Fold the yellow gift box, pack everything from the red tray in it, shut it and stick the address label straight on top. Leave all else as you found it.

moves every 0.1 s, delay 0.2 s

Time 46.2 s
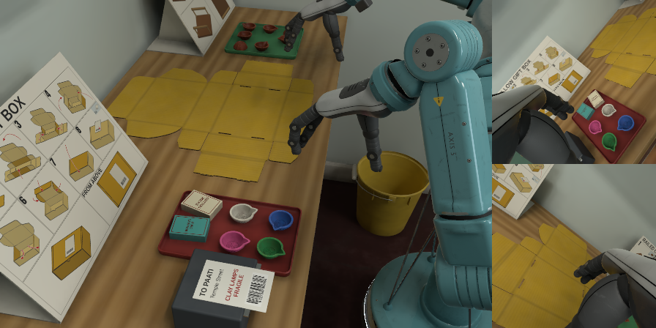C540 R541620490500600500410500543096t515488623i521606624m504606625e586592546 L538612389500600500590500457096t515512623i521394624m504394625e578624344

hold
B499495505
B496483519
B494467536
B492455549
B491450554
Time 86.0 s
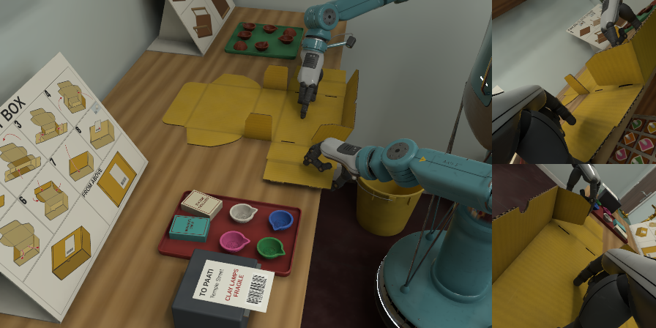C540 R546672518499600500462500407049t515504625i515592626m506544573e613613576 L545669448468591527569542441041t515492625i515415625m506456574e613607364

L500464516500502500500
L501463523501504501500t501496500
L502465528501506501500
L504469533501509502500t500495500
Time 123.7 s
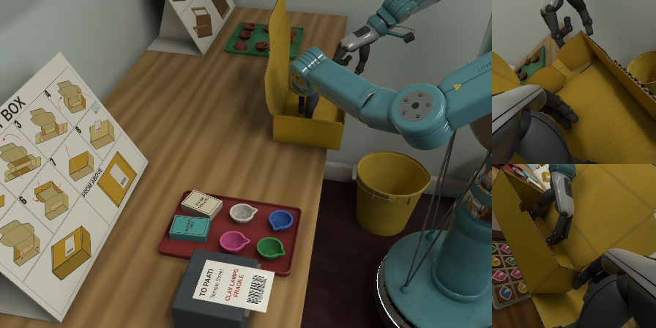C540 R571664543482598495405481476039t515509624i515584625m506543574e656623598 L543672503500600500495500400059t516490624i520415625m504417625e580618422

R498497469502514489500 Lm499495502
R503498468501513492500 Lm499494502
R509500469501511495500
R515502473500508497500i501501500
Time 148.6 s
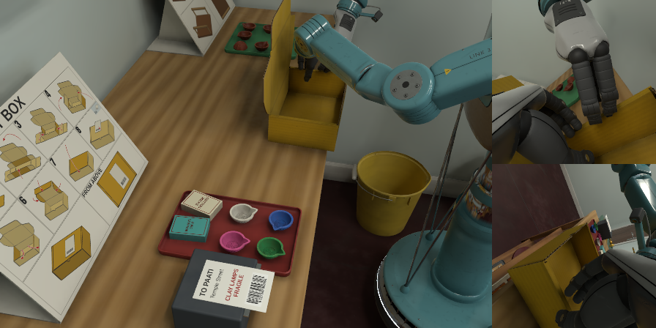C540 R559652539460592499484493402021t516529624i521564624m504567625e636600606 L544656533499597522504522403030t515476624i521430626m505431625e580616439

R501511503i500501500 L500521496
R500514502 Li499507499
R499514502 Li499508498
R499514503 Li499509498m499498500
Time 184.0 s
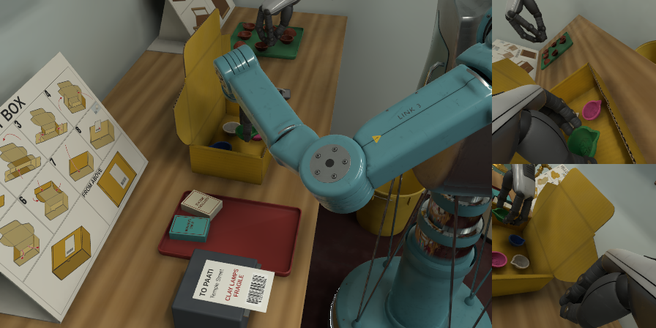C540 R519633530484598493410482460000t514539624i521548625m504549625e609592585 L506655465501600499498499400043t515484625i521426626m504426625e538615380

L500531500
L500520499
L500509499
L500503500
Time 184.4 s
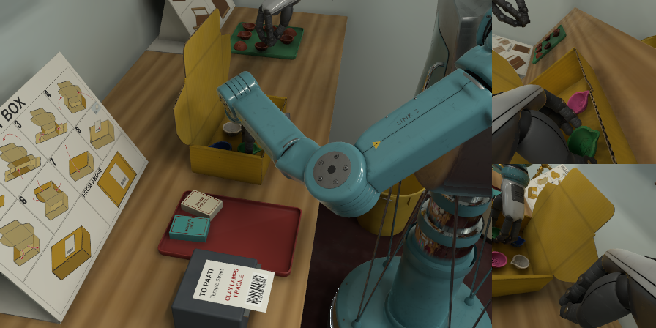C540 R519633530484598493410482460000t514539624i521548625m504549625e609592585 L506668466501600500498500400043t515484625i521426626m504426625e541620382

hold
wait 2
L500501500t500499500
L500502500t499500500i500501500m500501500
L500502500t500501500i500499500m500499500
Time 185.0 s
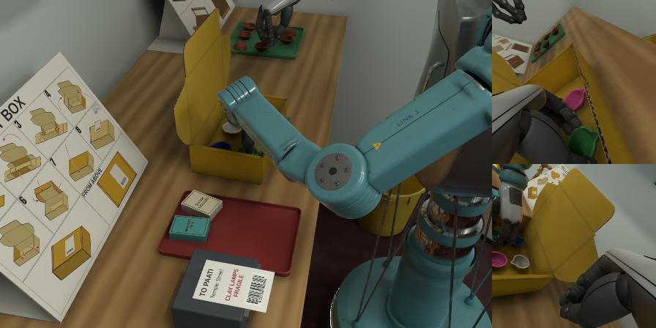C540 R519633530484598493410482460000t514539624i521548625m504549625e609592585 L506669466500600500498500400043t515484625i521426626m504426625e541620382

Lt500502500i500498500m500498500
Lt500503500i500497500m500497500
L500497500t500503500i500496500m500496500
L500478500t500507500i500490500m500491500
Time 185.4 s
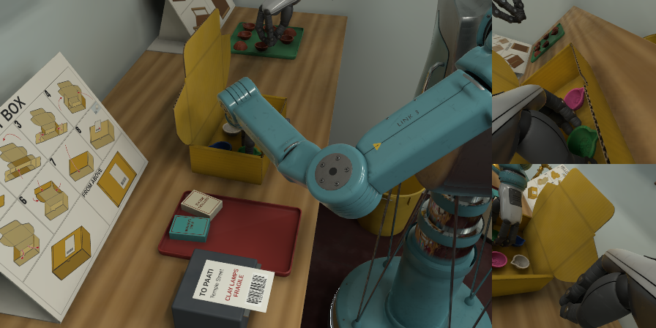C540 R519633530484598493410482460000t514539624i521548625m504549625e609592585 L506670466500600500498500400046t515486625i521424626m504425625e541620382

L499457499t500511500i500486500m500487500
L497451495500498500500t500515500i500484500m500483500
L494457488500496500500t500514499i500486499m500485499
L489472475500492500500t500508499
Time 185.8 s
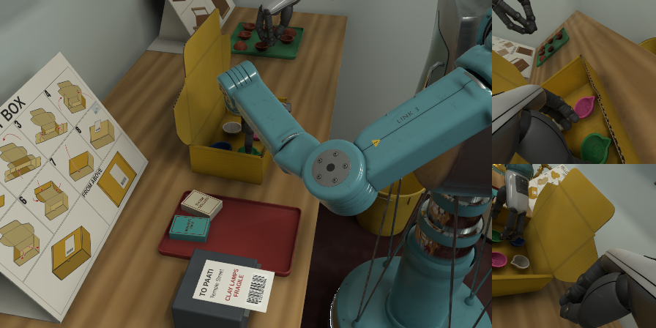C540 R519633530484598493410482460000t514539624i521548625m504549625e609592585 L506656465500600500499500400071t515497625i521410626m504411626e538615380

L483485463500488500500m500496500
L479495454500485499500e509491464
L478498451500484499500
L477499450500484500500
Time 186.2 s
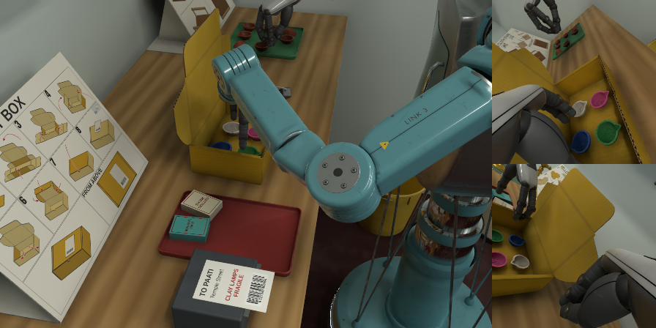C540 R519633530484598493410482460000t514539624i521548625m504549625e609592585 L500648451500600500515500401088t515505624i521402625m504402625e539611369

L478500453500483500500
L480502460500481500500
L482505468500479500500
L485507479500476500500
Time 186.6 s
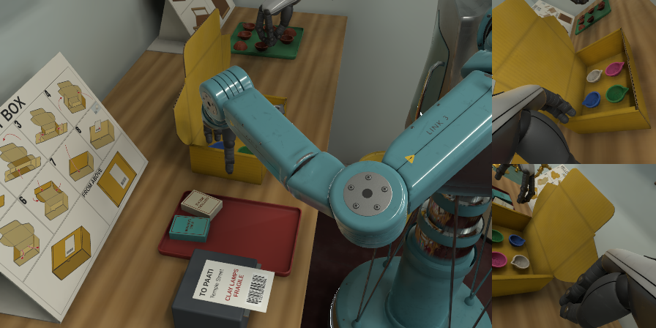C540 R519633530484598493410482460000t514539624i521548625m504549625e609592585 L491648432501600500539500408088t515505624i521402625m504402625e545608356

L487509488499473500500
L489510493499471501500
L491512495500472501500
L493520497500476500500
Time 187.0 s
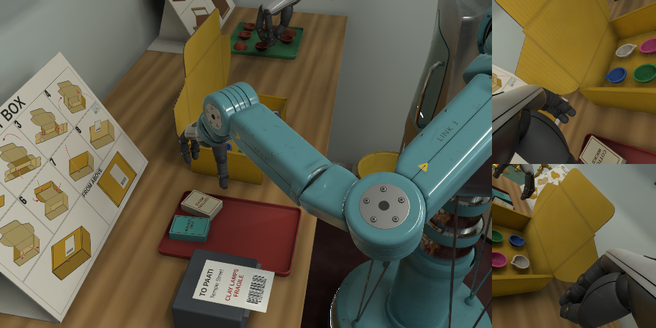C540 R519633530484598493410482460000t514539624i521548625m504549625e609592585 L485651426500600500570500429088t515505624i521402625m504402625e548610354

L496526498500482500500
L498519499500490500500
L500508500
L500501500
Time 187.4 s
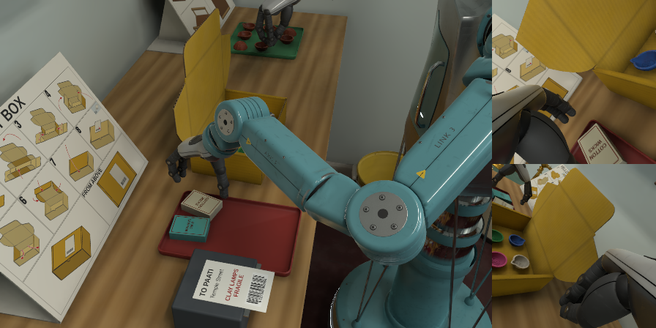C540 R519633530484598493410482460000t514539624i521548625m504549625e609592585 L483660424501600500587500450088t515505624i521402625m504402625e550615356

hold
hold
L500508500500499500500t500494500i500507500m500505500
L500516501500498500500t500488500i500512500m500511500
L500520501500497500500t500494501i500504501m500502500
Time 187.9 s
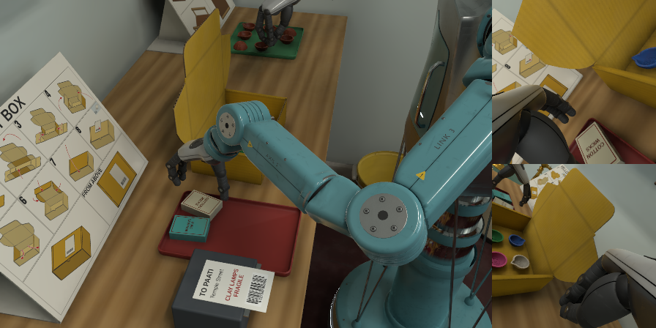C540 R519633530484598493410482460000t514539624i521548625m504549625e609592585 L483660425500600500587500450088t515505624i521402625m504402625e550616356

L500518502t500495501i500503501m500502500
L500516501t500499500i500503500m500502500
L500511500i500502499m500505499
L500506500i500502499m500505499
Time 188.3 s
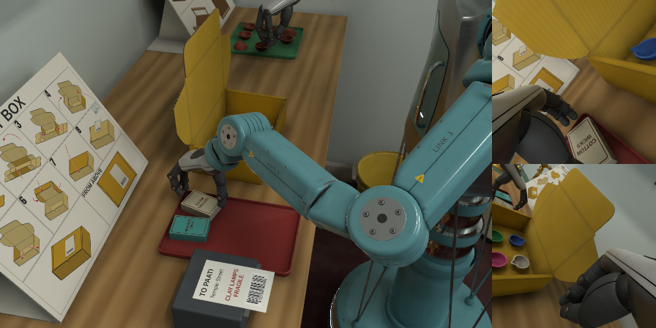C540 R519633530484598493410482460000t514539624i521548625m504549625e609592585 L483668425501600500588500453072t515496625i521410626m504408626e552619358

Lm501500500
Lt500495500i500504500m500501500
L500500500t501489500i500507500m500502500
Lt501488500i500508500m500503500
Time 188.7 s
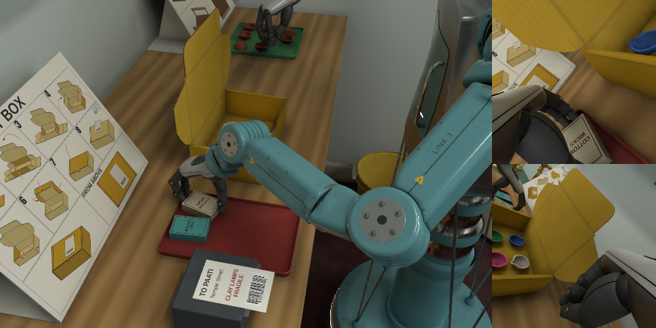C540 R519633530484598493410482460000t514539624i521548625m504549625e609592585 L483670425500600500588500453067t515494625i521413625m504412625e552619359

Lt501487500i500510500m500506500
Lm500506500
L500497500
L500481500t500489500i499508500m500504500
L500465500t500490500
L501460500500504500500i499507500
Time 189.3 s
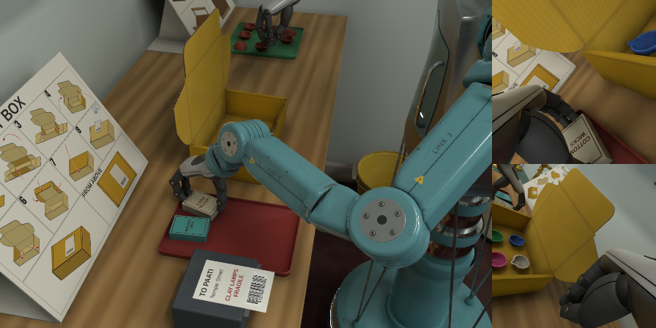C540 R519633530484598493410482460000t514539624i521548625m504549625e609592585 L483667425500600500588500453065t515494625i521414625m504413625e552619358

L503466501500510500500i500507500
L504476502500518500500
L506484502500523500500
L507489503500527500500
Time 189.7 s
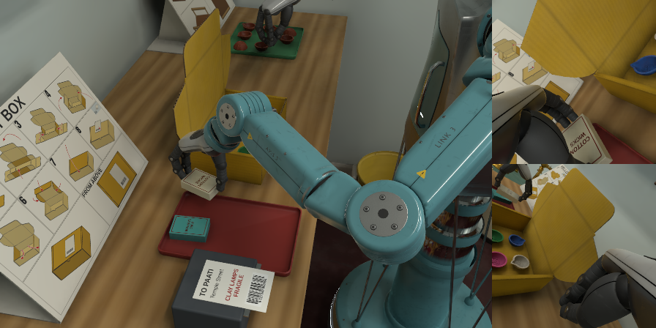C540 R519633530484598493410482460000t514539624i521548625m504549625e609592585 L484653425500600500581500441065t515494625i521414625m504413625e549613355

L507490503500528500500
L508491505500529500500
L508492508500528500500
L509493518500525500500
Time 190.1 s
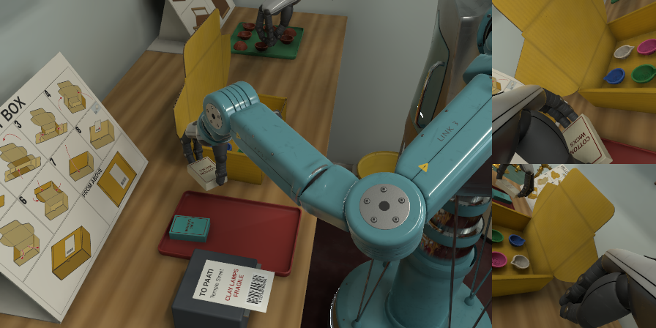C540 R519633530484598493410482460000t514539624i521548625m504549625e609592585 L487649427500600500552500414065t515494625i521414625m504413625e547608354

L510494528500522500500
L512496539500519500500
L513498547500517499500e482501533
L514499552500515499500
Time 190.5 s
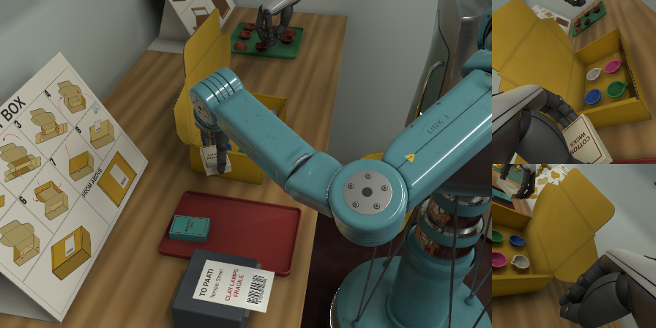C540 R519633530484598493410482460000t514539624i521548625m504549625e609592585 L491646438500600500521501402065t515494625i521414625m504413625e541608362

L513499553500514500500
L514499553500514500500
L514500553500515501500
L514502553500514501500
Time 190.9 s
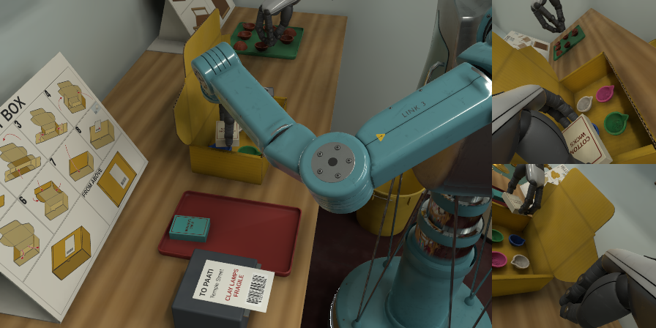C540 R519633530484598493410482460000t514539624i521548625m504549625e609592585 L497646460501600500500500400065t515494625i521414625m504413625e535609379

L514506552500512500500
L513514547500510500500
L511523540500507500500
L507532525501504501500
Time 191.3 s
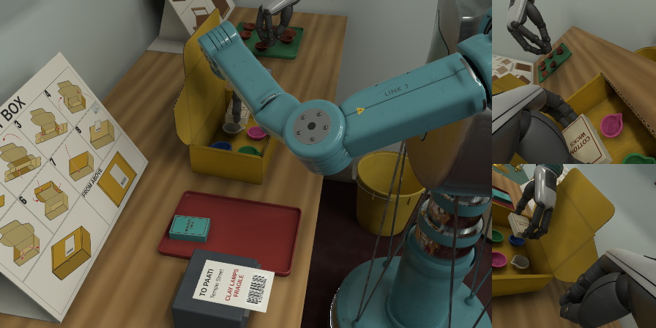C540 R519633530484598493410482460000t514539624i521548625m504549625e609592585 L503649481501600500481500402065t515494625i521414625m504413625e532609399

L504536511
L501531503
L500520501500500500500
L500510500
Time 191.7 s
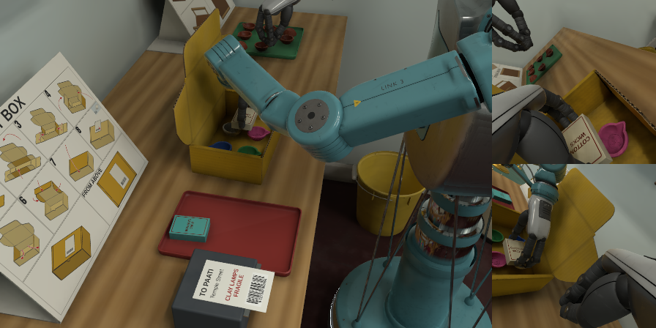C540 R519633530484598493410482460000t514539624i521548625m504549625e609592585 L505662488500600500478500403065t515494625i521414625m504413625e536613407

hold
hold
hold
L500501500t500495500i500504500m500502500
L500502500t500499500i500501500m500501500
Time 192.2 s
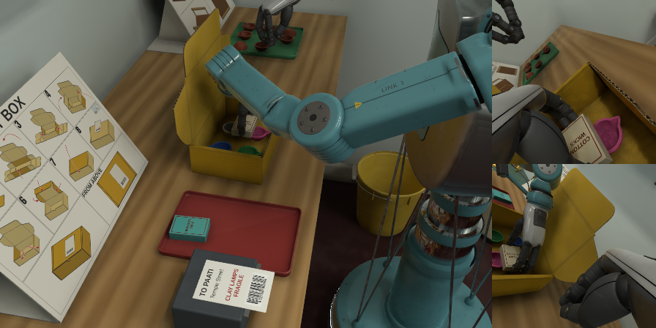C540 R519633530484598493410482460000t514539624i521548625m504549625e609592585 L505665488500600500477500403065t515494625i521414625m504413625e536614407

L500502500t500499500i500501500m500501500
Lt500499500i500501500m500501500
Li500501500m500501500
L500497500m500501500
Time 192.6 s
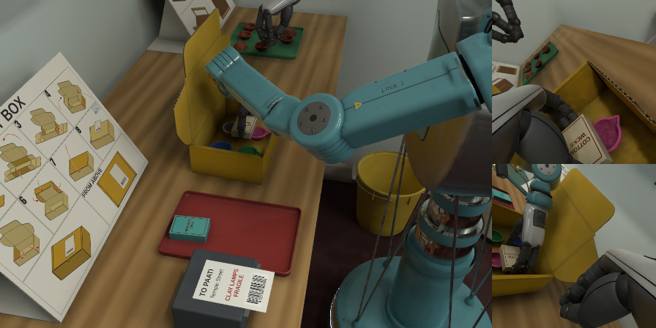C540 R519633530484598493410482460000t514539624i521548625m504549625e609592585 L505666488500600500477500403067t515496624i521414625m504413625e536614407

L500479500m500501500
L499460498t500497500m500501500e489484490
L497457490500500501500
L495467480t500496500
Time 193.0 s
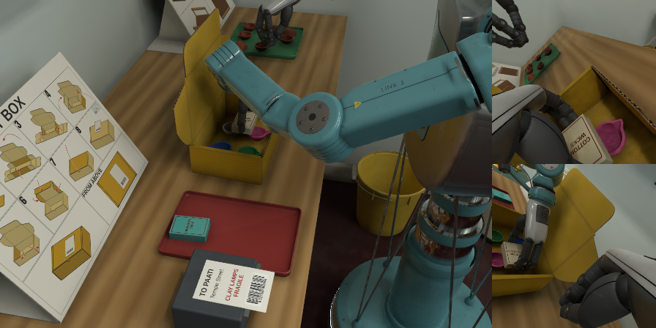C540 R519633530484598493410482460000t514539624i521548625m504549625e609592585 L504657488500600500478500403067t515496624i521414625m504413625e534611405

L492481467500500501500
Ri501503500 L489491457500499502500
L487498450501499502500t500496501m500501500
L487499449
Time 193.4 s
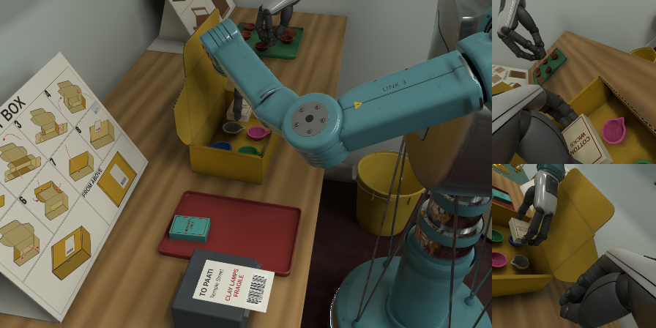C540 R519633530484598493410482460000t514539624i522548625m504549625e609592585 L501648475497600500478500402067t515495624i521413625m504413626e532608393

Ri500502500 L487500449500500502500i500502500
L486500449500499502500t500499500
L487501449500499502500t500495499i500505500m500502499
L487500449500499502500t501490499i500508500m500504499
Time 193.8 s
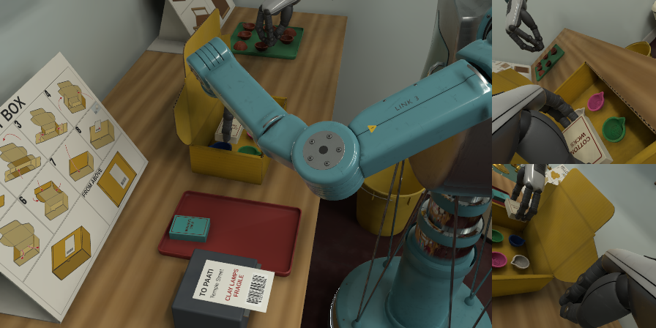C540 R519633530484598493410482460000t514539624i522548625m504549625e609592585 L496648454494600501479500402067t515495625i521413625m504413626e535609377

L486501449500499502500t501487500i500509500m500505499e511493467
L485502450500499503500t501490500i500507500m500503500
L483505451501499505500t500494500i499504500m500502500
L482508452501498506500t500496500i499503500m500501500
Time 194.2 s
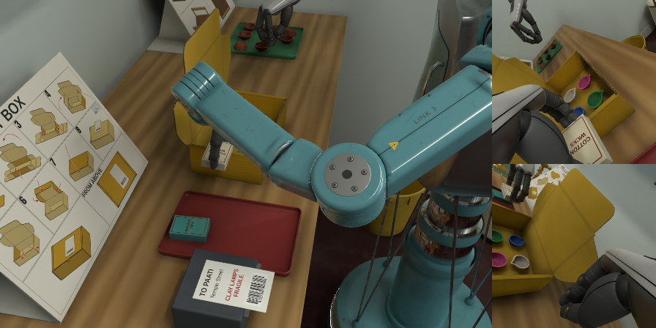C540 R519633530484598493410482460000t514539624i522548625m504549625e609592585 L490648433491600502481500402065t515495624i521415625m504414625e539607363

L479511454501498507500t500497500i500502500m500501500
L479515458501497508500t500498500i500501500
L484523469501498507500t500499500m501500500
L491527481500498505500i500501500
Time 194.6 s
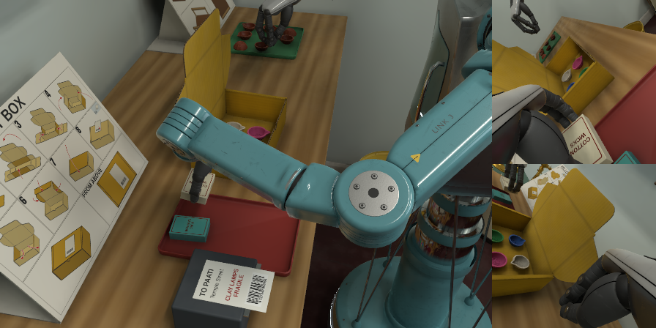C540 R519633530484598493410482460000t514539624i522548625m504549625e609592585 L481652414481598504483500401067t515496624i521414625m504414625e545606355

L496520493t500499500
Lm499500500
hold
Lt500499500
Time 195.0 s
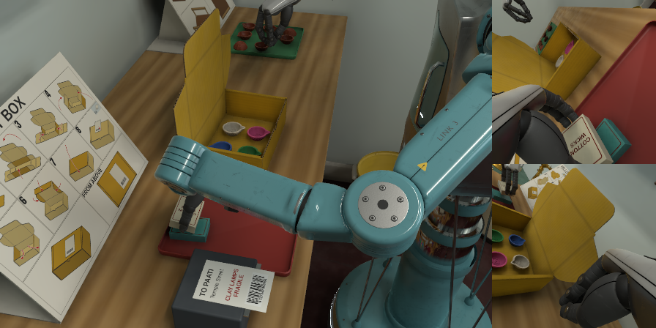C540 R519633530484598493410482460000t514539624i522548625m504549625e609592585 L478660409477597503485500401068t515497624i521414625m505413625e547609354

hold
L501504499500499500500t500495501i500502500m500501500
L502513497500496500500t501490501i500505500m500503500
L503519496500493500500t501486501i500508500m500504500
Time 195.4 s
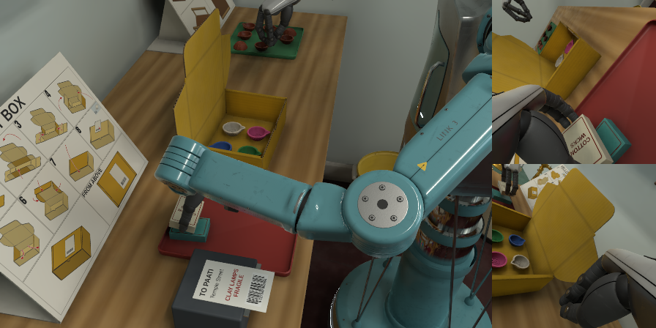C540 R519633530484598493410482460000t514539624i522548625m504549625e609592585 L478660408476597503486500401068t515497624i521414625m504413625e547609354

L503521496501493500500t501487500i500509500m500505500
L502518497501494501500t500487500i500510500
L502516498500497500500
L501512498
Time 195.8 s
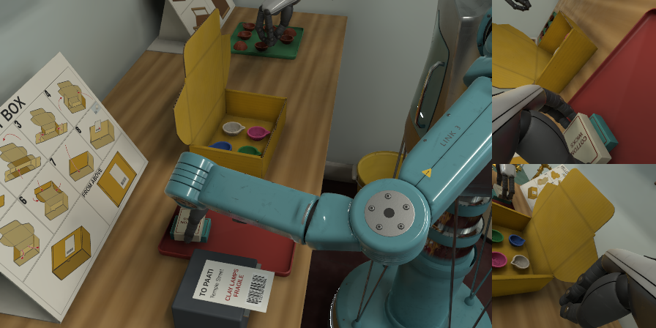C540 R520633530484598493410482460000t514539624i522548625m504549625e609592585 L479668407476597502495501400065t514494625i521415625m504414625e550612353

Lt502487499m501505499
hold
Rt501503499 L500500501t502487499i499508499m500506499
Lt502487499i499511499m500505500
